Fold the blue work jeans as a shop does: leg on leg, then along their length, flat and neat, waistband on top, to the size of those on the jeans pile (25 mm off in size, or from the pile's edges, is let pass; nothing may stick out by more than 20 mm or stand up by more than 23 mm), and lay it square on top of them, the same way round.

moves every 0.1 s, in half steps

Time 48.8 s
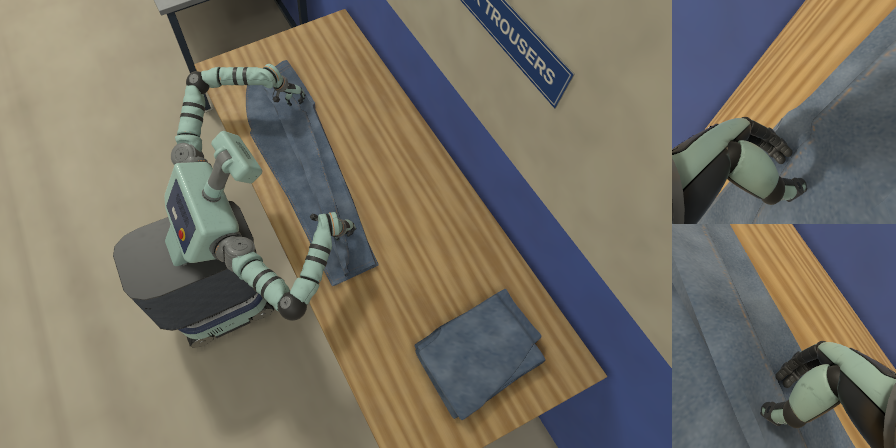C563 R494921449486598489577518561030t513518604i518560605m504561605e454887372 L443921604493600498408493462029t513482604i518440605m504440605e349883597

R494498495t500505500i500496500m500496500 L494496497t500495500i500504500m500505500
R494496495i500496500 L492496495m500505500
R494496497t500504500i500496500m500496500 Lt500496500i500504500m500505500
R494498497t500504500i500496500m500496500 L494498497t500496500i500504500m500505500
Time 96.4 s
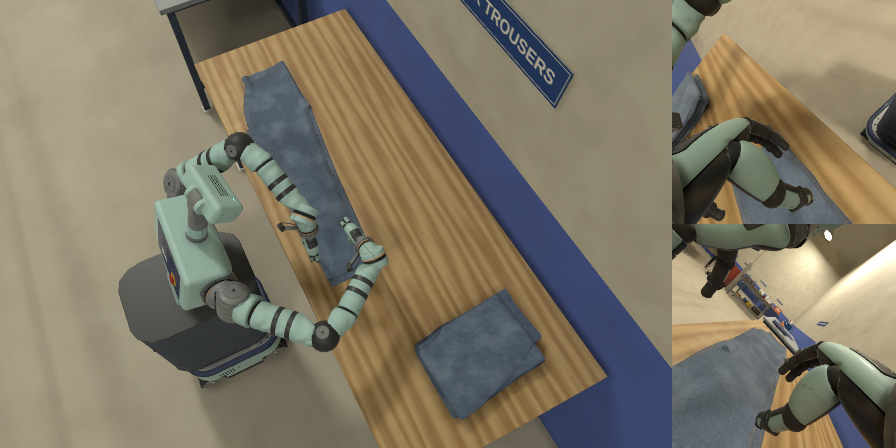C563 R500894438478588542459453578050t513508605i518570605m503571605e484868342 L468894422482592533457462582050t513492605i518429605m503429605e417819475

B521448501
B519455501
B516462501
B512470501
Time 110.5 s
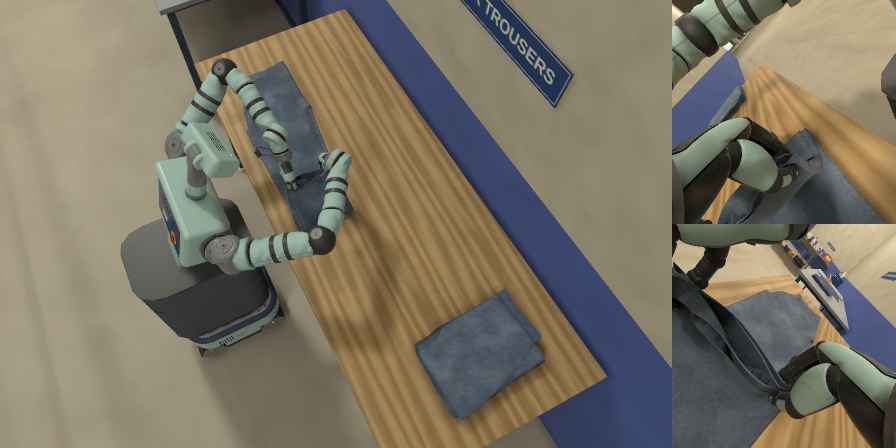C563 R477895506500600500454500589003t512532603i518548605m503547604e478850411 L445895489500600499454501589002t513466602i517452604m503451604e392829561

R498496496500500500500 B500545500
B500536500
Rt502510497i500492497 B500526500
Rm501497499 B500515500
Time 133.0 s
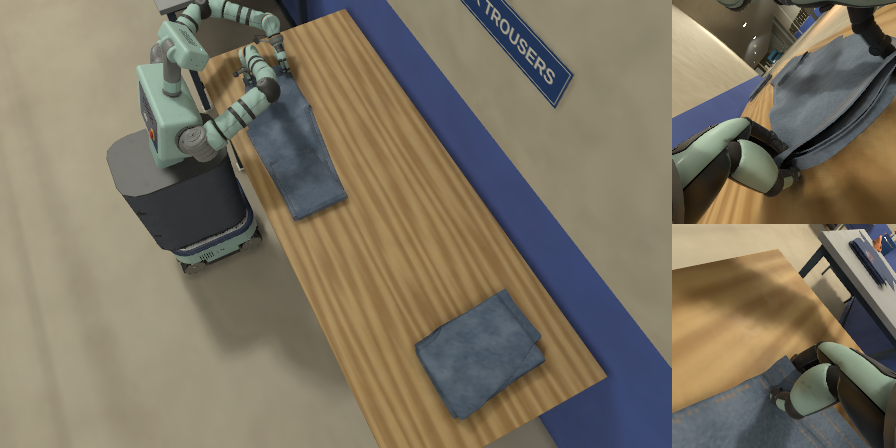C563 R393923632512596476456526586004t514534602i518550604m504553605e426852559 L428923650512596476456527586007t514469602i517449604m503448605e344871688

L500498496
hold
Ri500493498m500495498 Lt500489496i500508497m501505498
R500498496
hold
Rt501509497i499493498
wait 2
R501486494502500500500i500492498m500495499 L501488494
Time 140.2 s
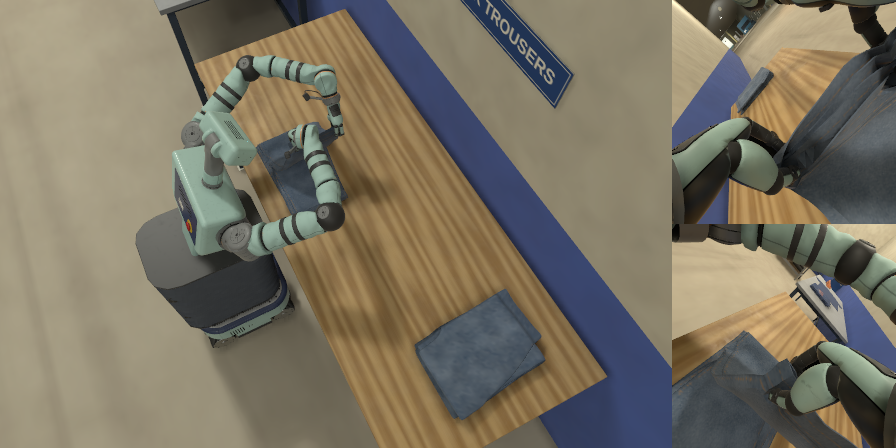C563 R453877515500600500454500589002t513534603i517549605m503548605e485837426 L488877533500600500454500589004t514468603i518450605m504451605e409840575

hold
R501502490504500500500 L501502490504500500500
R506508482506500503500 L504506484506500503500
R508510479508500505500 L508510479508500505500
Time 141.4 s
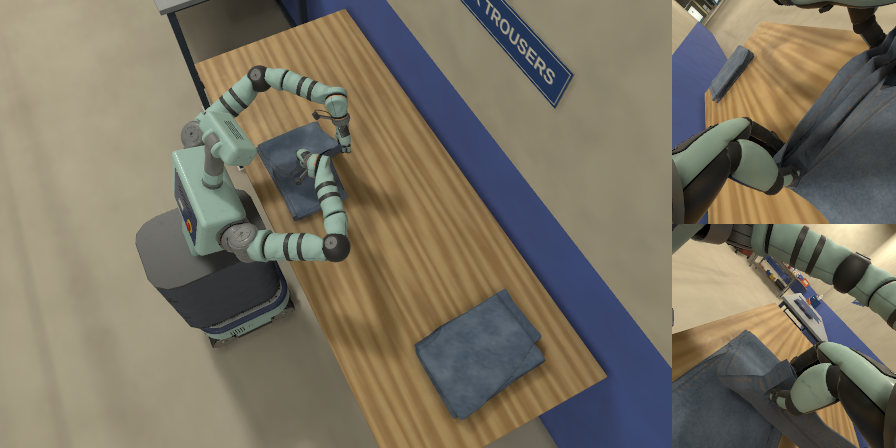C563 R458888504490598518455479587002t513534603i517549605m503549605e489851405 L494888522490598518455480587004t514468603i518450605m504451605e421839561

R511528475513500507500 L509524475514500505500
R508528477514500505500 L509526475514500505500i499509497
R508528477514500505500 L508528477514500505500
R508530479513500507500 L508530479514500505500m500505498
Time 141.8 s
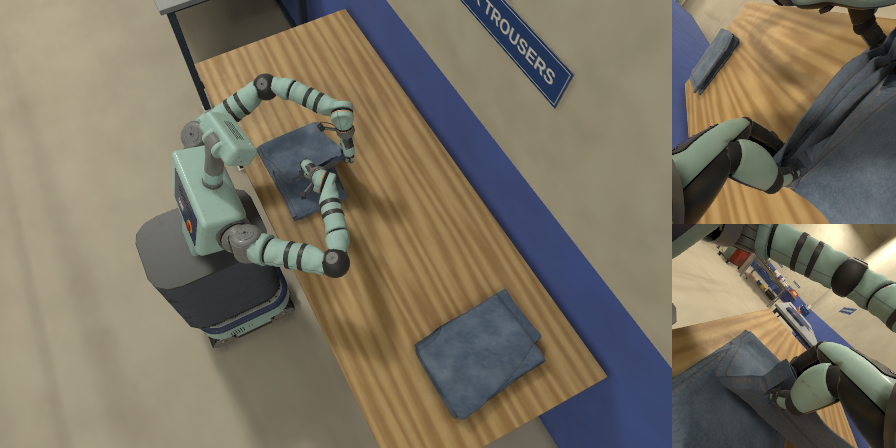C563 R461894499485595529457468584002t513535603i517549605m503549605e488859395 L496894517485595528456468584004t514467603i518450605m504451605e427841553

R508530481513500507500 L508530479514500505500
R508532481513500507500 L506530480512500505500i499510496
R506530480514500505500 L506530482512500505500t500487495
R506530482512500505500 L506530482512500505500
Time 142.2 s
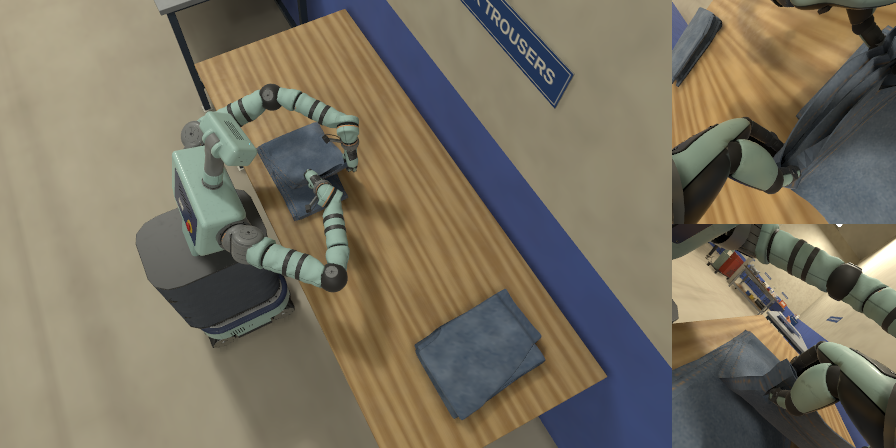C563 R463902495480590539459457580001t513535603i517549605m503549605e486868388 L498902513481591537458458581004t514468603i517451605m504452604e432844544

R506530484511500507500 L506528484512500505500
R503528488512500505500 L503528486512500505500
R503526488510500505500 L503528488512500505500
R503524490510500505500 L501524488510500503500
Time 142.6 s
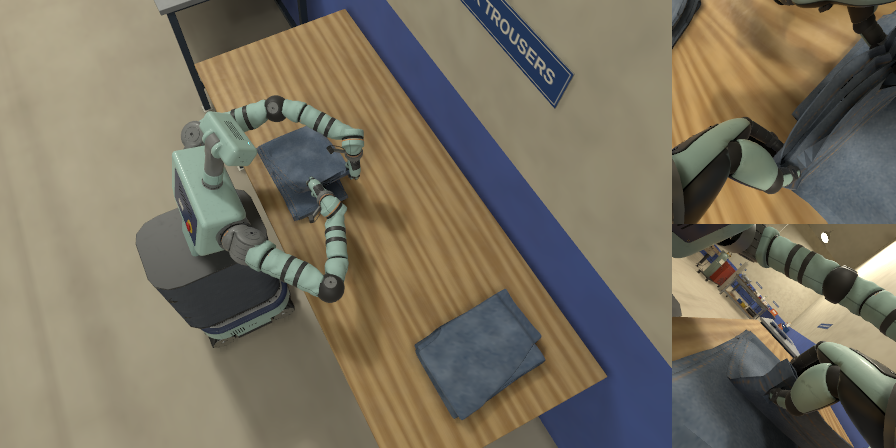C563 R465909491476586546461448576001t513535603i517549605m503549605e484877382 L500909510476586545461449577003t514468603i517451605m504452604e436849536

R501522490510500505500 L501522490508500503500
R501520492508500505500 L501520492508500503500
R501516494506500503500 L499516492506500503500
R498508498
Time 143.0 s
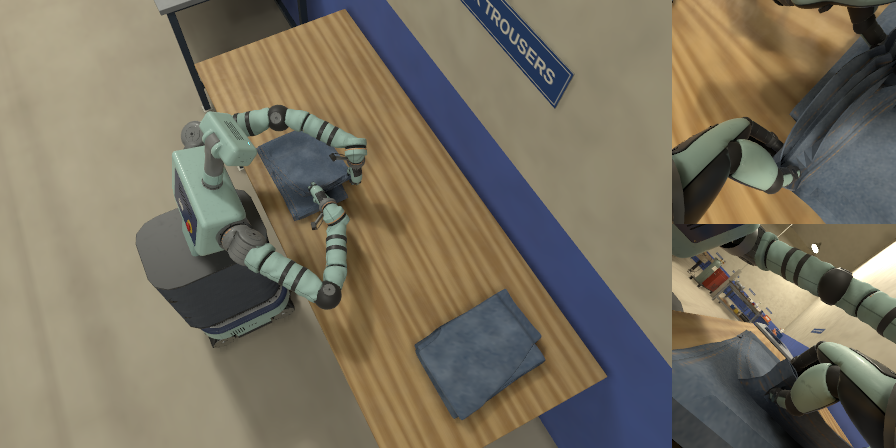C563 R466914490474582551463442573001t513535603i517549605m503549605e482884380 L501914508474583550462444574003t514468603i517451605m504452604e438853530

L496500500
hold
L496496502
hold
R498498500
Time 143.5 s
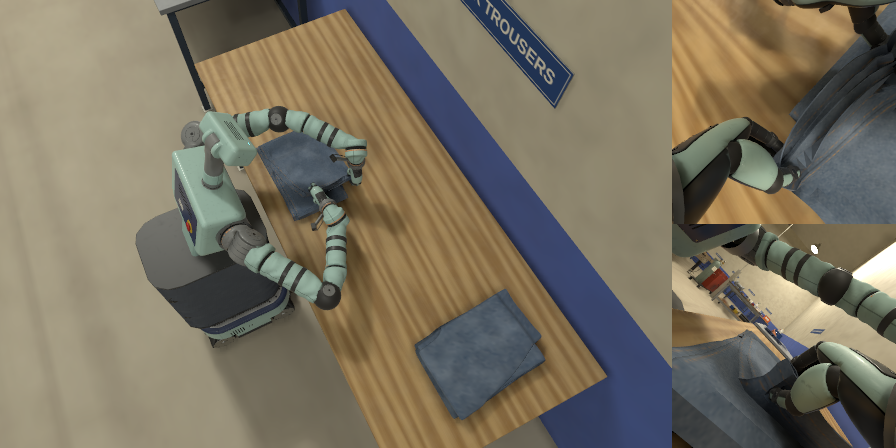C563 R466914490474582552463442572001t513535603i517549605m503549605e481884380 L501914508474583550462444573003t514468603i517451605m504452604e438853529

L496496502
L494496503
hold
hold
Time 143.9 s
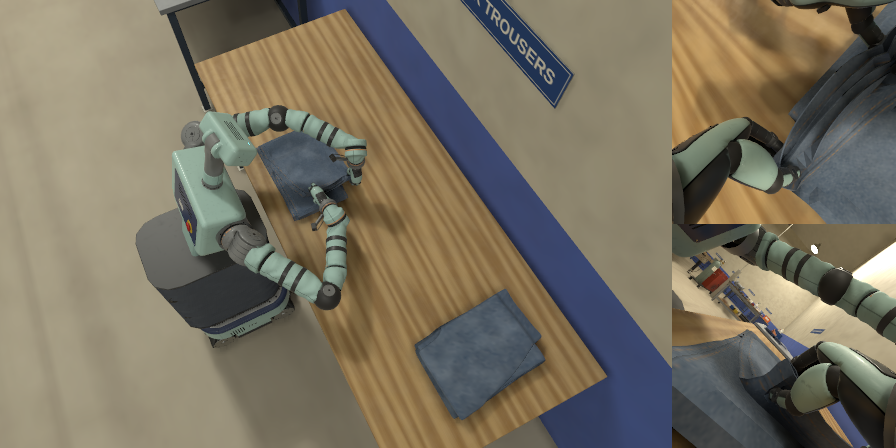C563 R466914490474582552463442573001t513535603i517549605m503549605e481884380 L501914508474583550462444573003t514468603i517451605m504452604e438853530

hold
R498498498 L498500500
R498502496 L498502496
R501504494 L499502494
R501504494 L499504492498500498500
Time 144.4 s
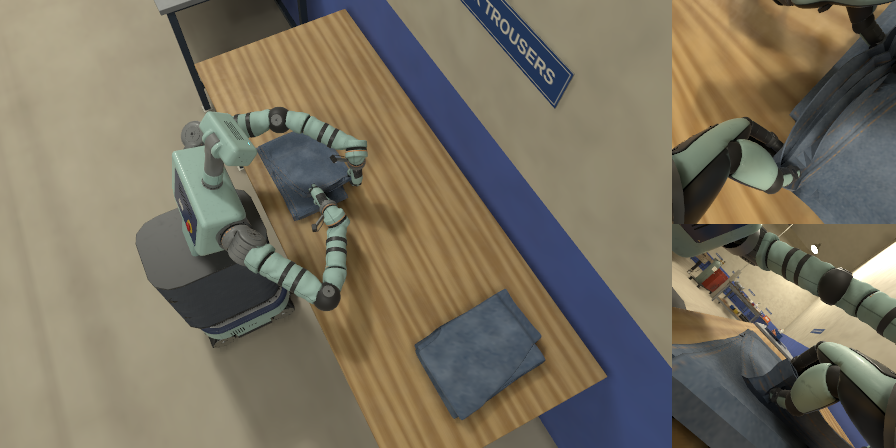C563 R466915489473582552463442572001t513535603i517549605m503549605e481885379 L501915508474583550462444573003t514468603i517451605m504452604e438854529

R501504494 L499504494
R501502494 L498502496
hold
hold
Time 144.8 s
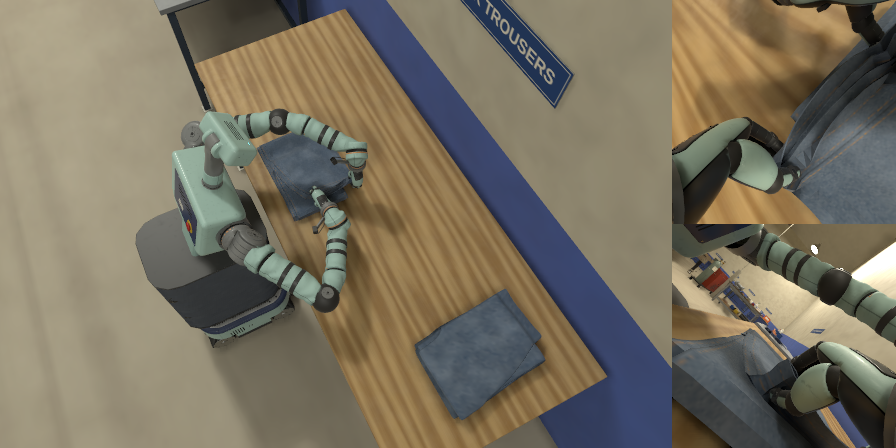C563 R467916488474582552463442572001t513535603i517549605m503549605e480885378 L502916506474583549461445574004t514468603i517451605m504452604e438855528

L496496500
hold
L496496500498500500500
Rm500496498 Li500509497
R498494502t501504498i500496498m500500499 L496494502498500498500t500494498i500504499m500499500
R498490502498500498500t500491501i501506500m500509500 Lt499507500i501494500m500491500
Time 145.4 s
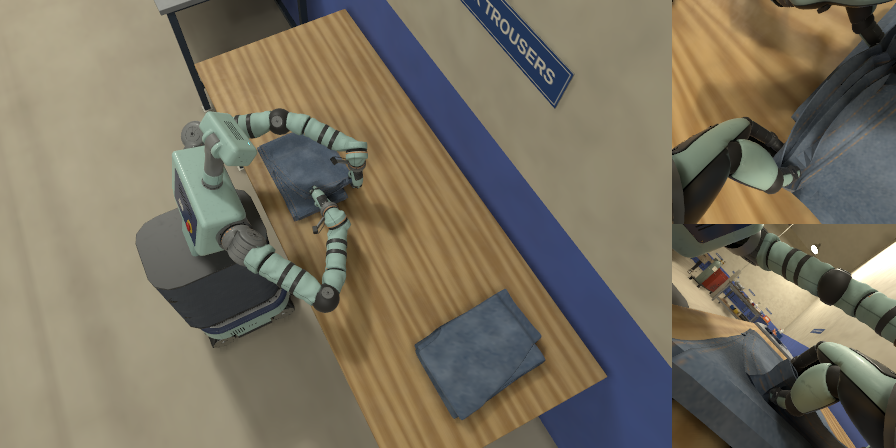C563 R467916488474582552463442572002t513534603i517549605m503549605e480885378 L502916506475584548461446574004t514468603i517450605m504451605e438855529

R496490500494500497500t500482501i501513500m500514500 L496494500496500498500t498516501i500487500m500486501
R496492500494500497500t499481501i501514500m500514501 L496494500494500497500t498517501i500487500m500487500
R498494500492500495500t500485500m500510500 L496494500492500497500t499513500i500490500
R500494498490500495500t500494500i500504500m500503500 L498494498492500495500t500505500i500497500m500497500
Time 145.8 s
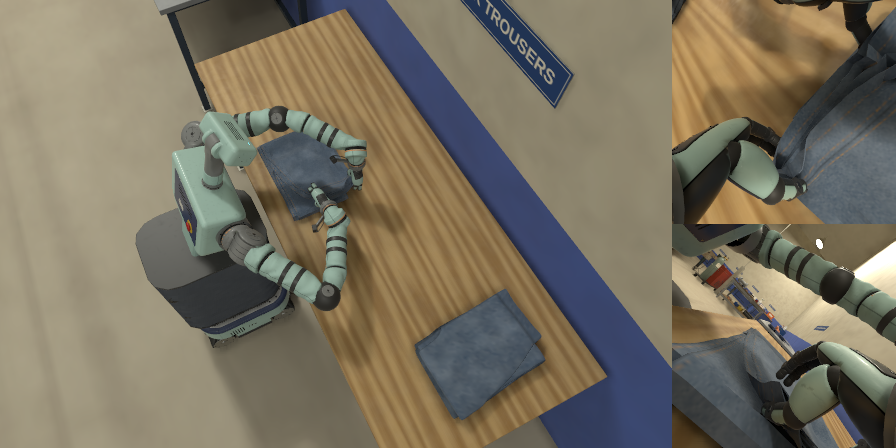C563 R467915487476584548461446575035t513516604i518563605m503564605e481881378 L502915506476586545460449576034t513484604i518436605m503437605e438854531

R500492496490500495500 L498494496492500495500
R501494494490500495500 L499496494492500495500i500501500
R501496492490500495500 L499496494490500495500
R501496492490500495500t500501500 L499496492490500497500
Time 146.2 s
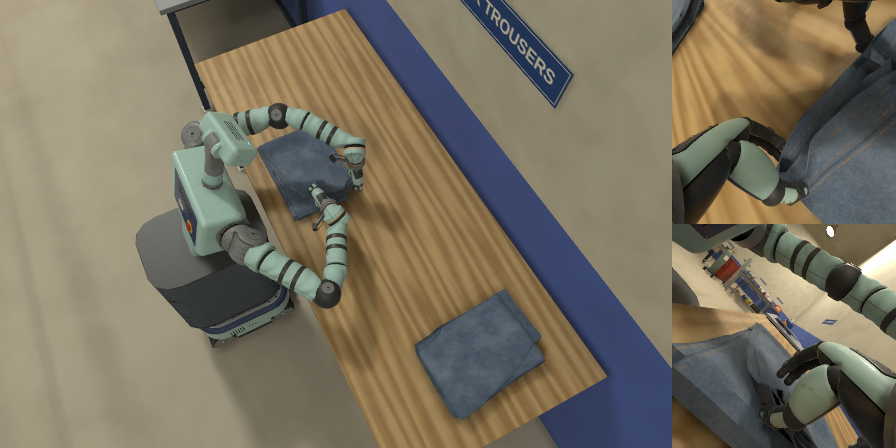C563 R468915486479589541460453579037t513514604i518564605m503564605e482877379 L503915504480589540459455579036t513485604i518436605m503436605e437854534

R503494492490500495500 L501496492492500495500
R503496492490500495500 L501496492492500495500
R501498490490498495500 L501498490492500495500
R503498490490500495500 L501500490492500497500
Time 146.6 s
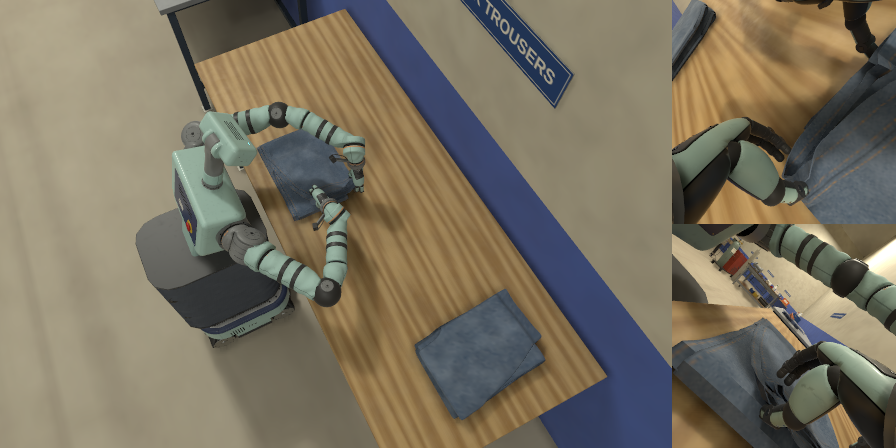C563 R469915483482592535458461582036t513515604i518564605m503564605e482873379 L504915502482592534457461582036t513485604i518436605m503436605e437855535

R503498490492500495500 L501500490492500497500
R501498492494500497500 L501498492494500495500
R501498494496500498500 L501498494496500498500
R500498496496500498500 L498498496496500498500
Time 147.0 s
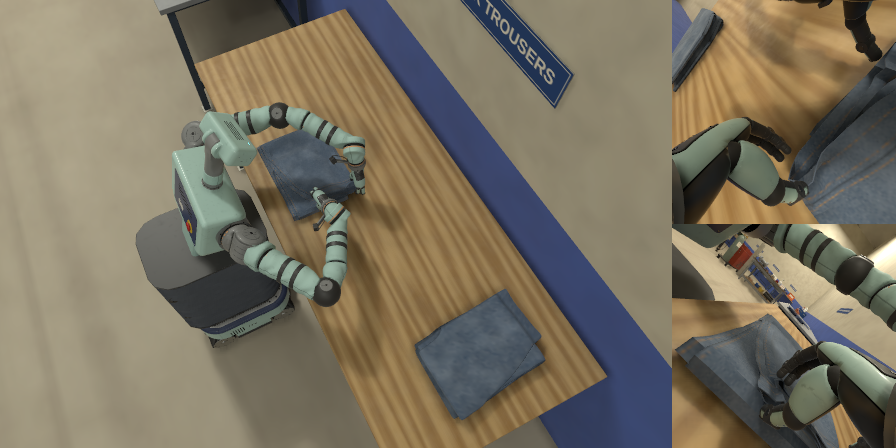C563 R470915481484594531457465583036t513515604i518564605m503564605e481871378 L505916500484594530457466583036t513485604i518436605m503436605e437856535

R498498498
hold
hold
R496496504498500500500 L493496505498500500500
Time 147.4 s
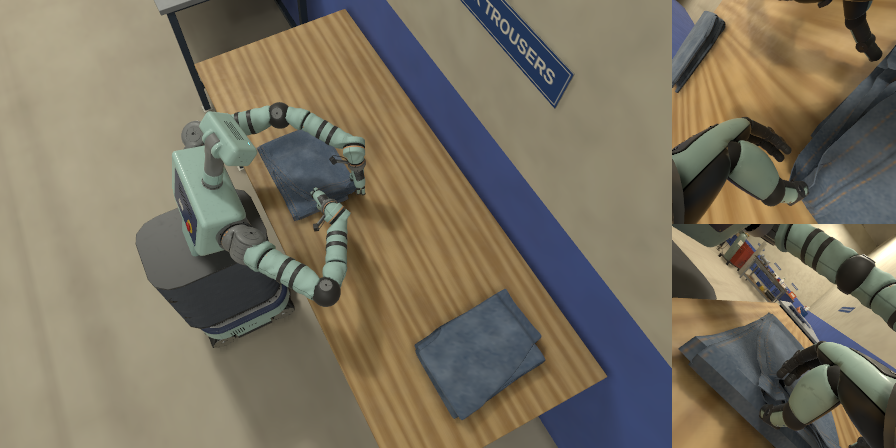C563 R470915481485594530457467584036t513515604i518564605m503564605e481870378 L505916499485594530456467584036t513485604i518436605m503436605e437856536

R495496510496500498500 L489496509496500498500
R493496511494500497500 L487498511494500497500
R493496511494500497500 L487498513494500497500
R493496511494500495500 L489500511494500497500
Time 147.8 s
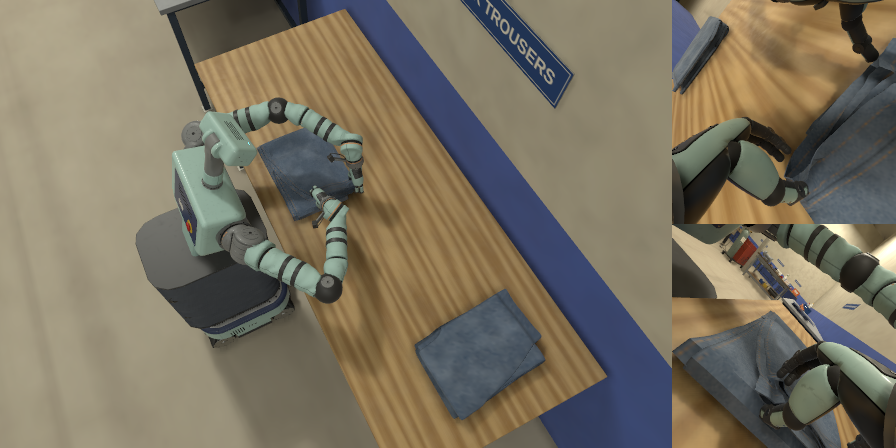C563 R470915483486595526456470585036t513515604i518564605m503564605e483869381 L504916501487596526456471585036t513485604i518436605m503436605e436855541

R493498509494500495500 L489500509494500497500
R495498506492500495500 L489500507492500495500
R496498504492500495500 L492502503490500495500
R496502502494500497500 L494504501490500495500
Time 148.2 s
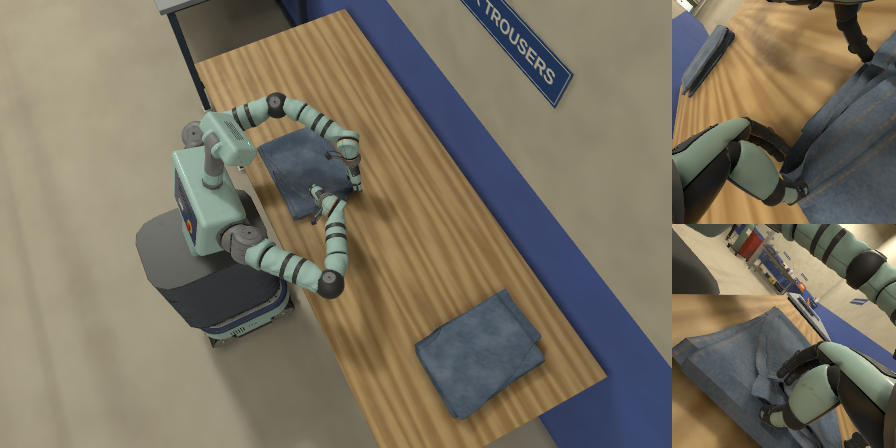C563 R469915484489597521455476586036t513515604i518564605m503564605e484868384 L502917502490597521455477586036t513485604i518436605m503436605e434856547

R498506502494500497500 L496506500490500495500
R498506500492500495500 L498506500490500495500
R498504498492500495500 L496506500490500497500
R498502496494500497500 L498504498492500497500
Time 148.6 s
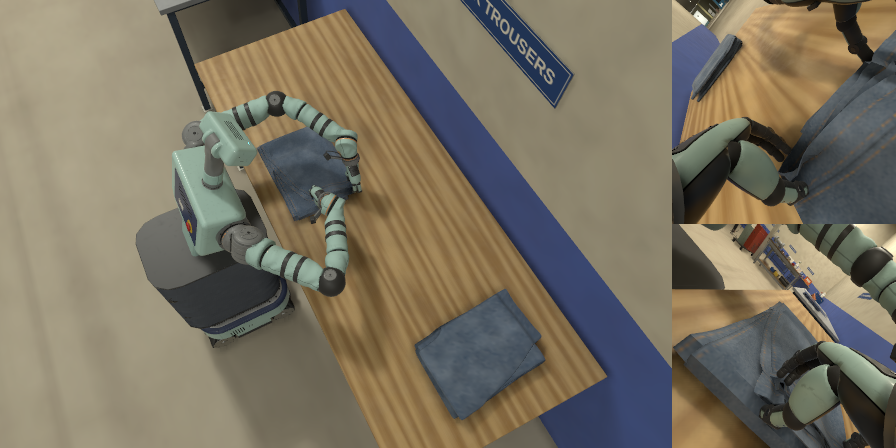C563 R469917483492598516455482587036t513515604i518564605m503564605e485867385 L502919502493599514454484588036t513485604i518436605m503436605e433859551

R501502494494500497500 L500502496492500495500
R503500490492500495500m500499500 L501500492492500495500
R505500486492500495500 L501500490492500495500
R505500486494500497500 L501502490492500495500
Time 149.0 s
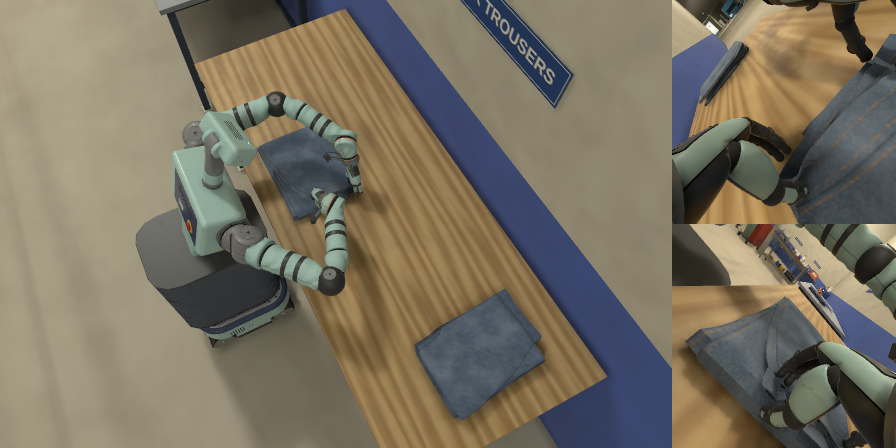C563 R470918481495599512454487588036t513515604i518564605m503564605e485866385 L503920500496600508454491588036t513485604i518436605m503436605e433861552

R503500488494500497500 L501502492492500497500
R503502490494500497500i500499500m500499500 L501500492494500497500
R503504492494500497500 L501502494494500497500
R501504494494500497500m500498500 L498502496494500497500
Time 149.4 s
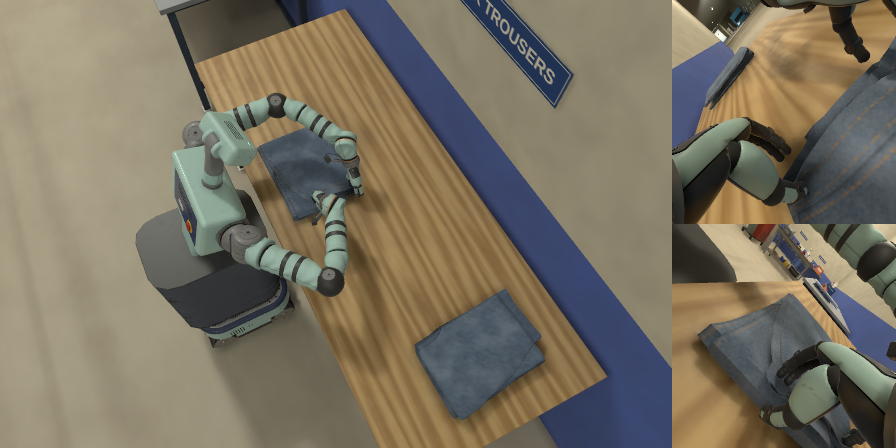C563 R472919479496600508454491588037t513515604i518564605m503566605e484865384 L504921498498600503454496589036t513485604i518436605m503436605e433863552

R501502494496500498500 L498502496496500498500
R500502496496500498500m501496500 L500502498496500498500
R500504496 L500502498496500498500
Rm500495500
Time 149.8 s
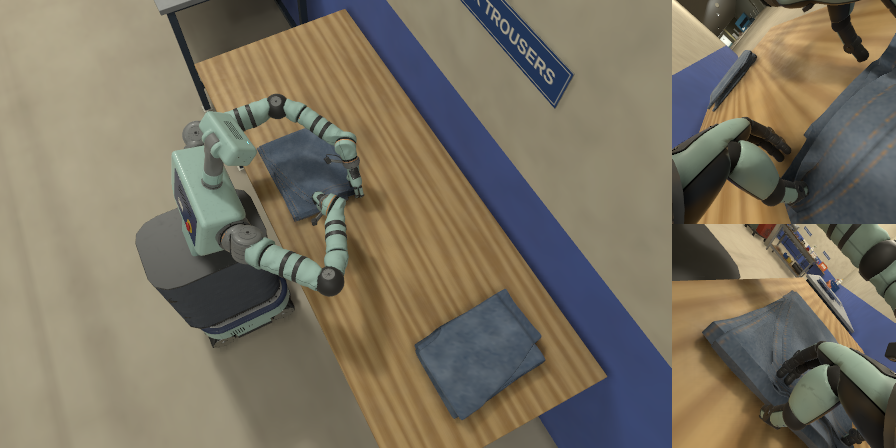C563 R472920478498600505454494588037t513515604i518564605m504566605e484865384 L505922497500600500454500589036t513485604i518436605m503436605e433865553

R498502498498500500500m500495500
Ri499499501 L496498500t500499500
Rm500496500
hold
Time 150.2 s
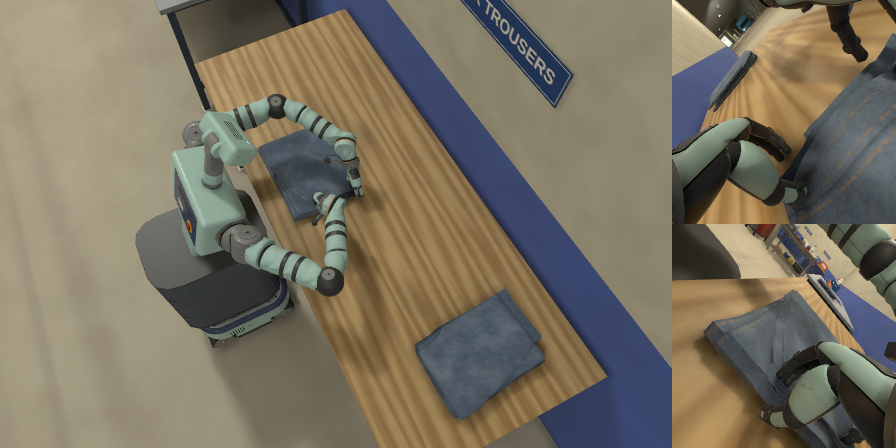C563 R472920478498600505454494588035t513515604i517563606m503564606e484865384 L505922497500600500454500589036t513485604i518436605m503436605e433865553

hold
R498492500t500497501i500504500m501500500 L498486502t500504500i500496500m500496500
R498484500496500498500t500491501i500511500m501507500 L496472504t500511500i500490500m500490500
R498478500t500487500i500518499m500514499 L493462505t500516500i500487500m500487500
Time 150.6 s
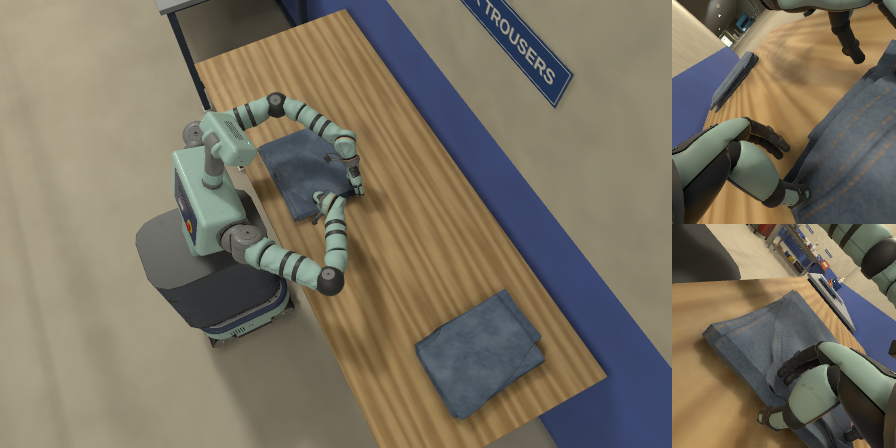C563 R473918477498600504454496589046t513510605i517570606m504568606e484864384 L505919498500600500454500589049t512491605i518429605m503430605e433864554

R496472500496500498500i500517498m500514499 L493458505t500511500
R496468500496500498500i500507499m500512499 L491456509t500505500
R498464500496500498500t500497500i500499500m500504500 L491456513
R498462498496500500500m500499500 L488456515
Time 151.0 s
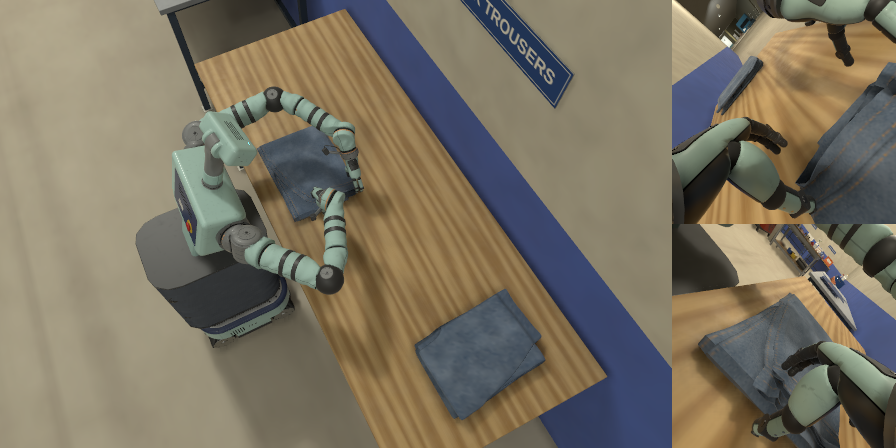C563 R473911477500600501454499589066t513501605i517579605m504580605e484860384 L503910500500600500454500589064t512499605i518423605m503423605e431858556

R500462496 L488454519
R503460492 L484454522
R503458486 L481456526
R506458482 L481458530
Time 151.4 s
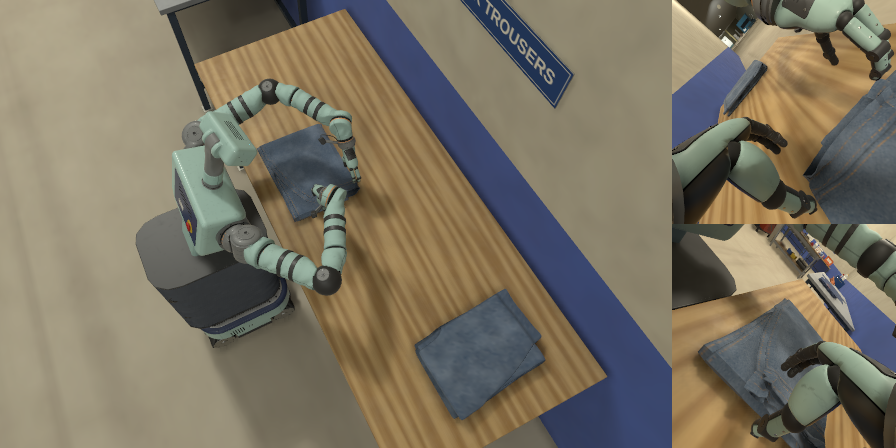C563 R474902474500600501454499589065t513501605i517578605m504578605e482857383 L501900505500600500454500589064t512499605i518423605m503422605e427853560

R508460479 L481460532
R511462475 L479464534
R513462473e483480484 L479466534
R513464473e485484486 L478470536
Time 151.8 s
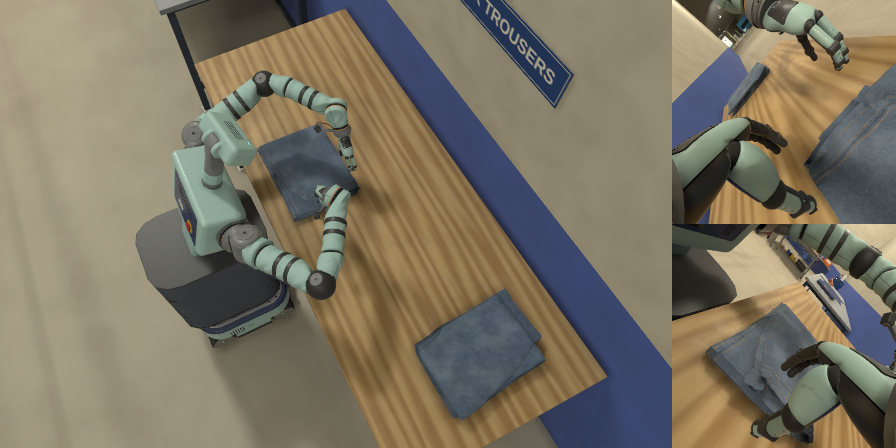C563 R477894469500600501454499589065t513501605i517578605m504578605e478853378 L497893513500600500454500589064t512499605i518423605m503422605e422849565

R511466475498500498500 L479474534
R510472477 L481478530
R508476481 L483482524
R503486488 L488490515
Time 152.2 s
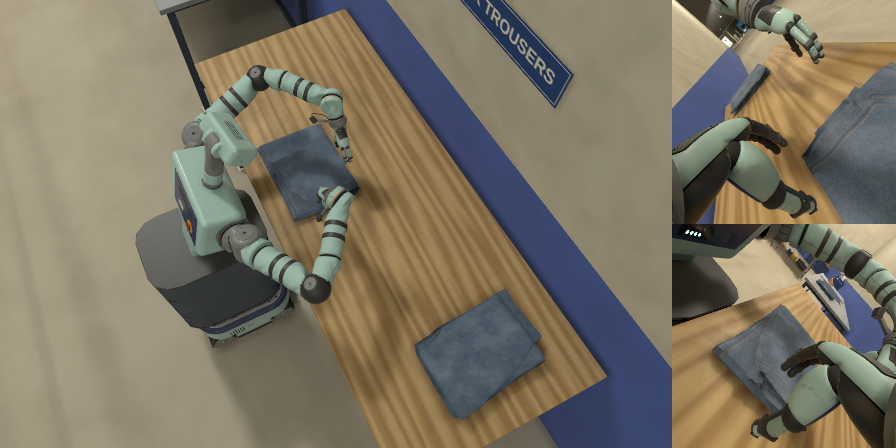C563 R479889464500600500454500589065t513501605i517578605m504578605e475851374 L493889519500600500454500589064t512499605i518423605m503422605e418847570

hold
hold
hold
hold
R496496500
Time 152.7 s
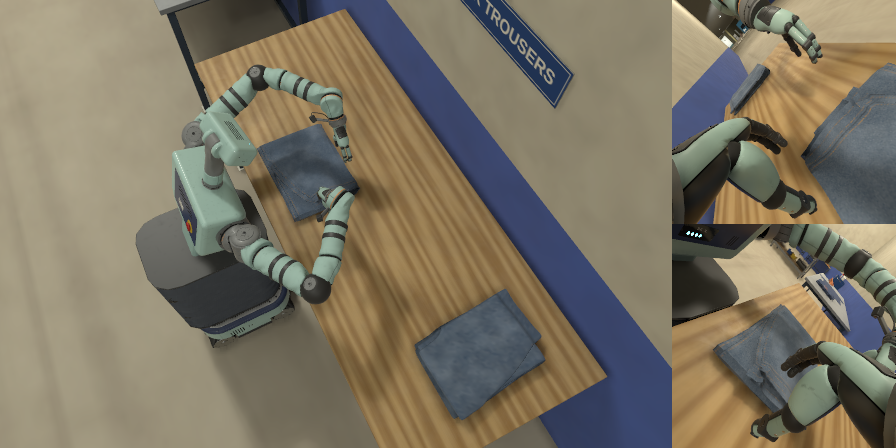C563 R480889464500600500454500589065t513501605i517578605m504578605e475851374 L493889519500600500454500589064t512499605i518423605m503422605e418846570

L498494496498500498500
L501492486492504495500e507504495
L503488472485506490500e508510497
L508482459475508485500e506518501
